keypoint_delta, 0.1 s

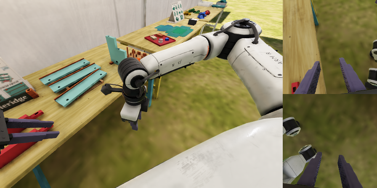R -20 411 204, 0 100 0, 26 0 97, 41. L -336 371 156, 35 85 39, 74 1 -67, 48. Base. Head -23 48. Camera 519, 0 74 67, 100 0 0

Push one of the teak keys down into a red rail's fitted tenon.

R499500500500500500500500500 L499500499501500501501500501 B502500496
